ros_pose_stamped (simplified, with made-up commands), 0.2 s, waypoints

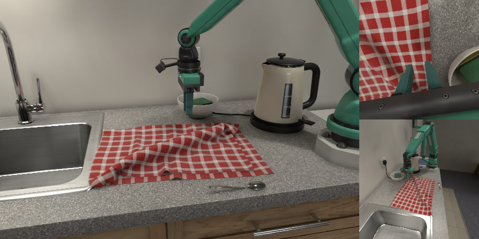R 449 125 82, 1 0 -100, 69 -73 0, 25. Camera -6 842 400, 52 -76 -38, -83 -56 -1
pose: {position: {x: 0.4487, y: 0.1254, z: 0.0816}, orientation: {x: 0.929, y: 0.370, z: 0.004, w: 0.000}}
gripper: {position: 0.0252}

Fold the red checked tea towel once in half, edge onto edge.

pose: {position: {x: 0.3967, y: 0.0785, z: 0.0700}, orientation: {x: 0.932, y: 0.362, z: -0.001, w: -0.001}}
